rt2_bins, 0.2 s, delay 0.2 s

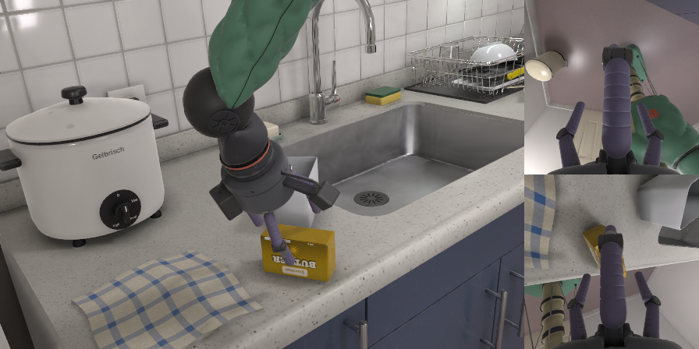R 428 -582 919, -21 -42 -88, 11 -91 41, 88. L 495 -8 1101, 0 0 -100, 0 -100 0, 102. Camera 342 41 1272, 17 -91 -39, -99 -15 -9

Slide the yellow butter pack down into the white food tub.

0 124 123 128 149 112 109 35 128 128 128 128 128 128 0
